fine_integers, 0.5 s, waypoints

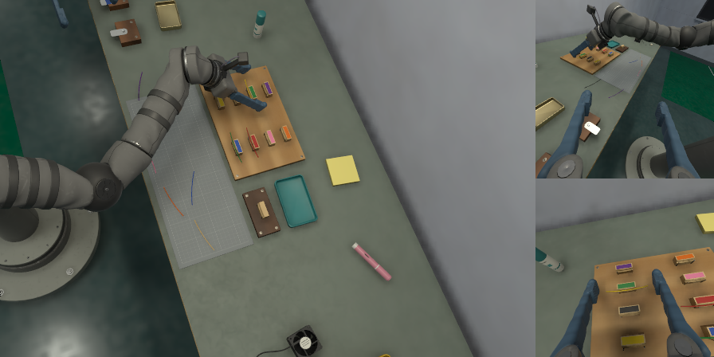R 785 -137 855, 72 -5 -69, -6 -100 0, 104. L 459 143 955, 23 -87 -44, -95 -29 7, 124. Camera 377 -705 1973, 28 26 -92, 90 -41 15
78532,-13653,85466,28636,-924,12233,10448,45940,14281,95545,18057,-12759,10631,12400

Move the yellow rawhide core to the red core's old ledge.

78636,-13717,83710,28645,-918,12249,10448,45937,14281,95545,18054,-12756,10632,12400
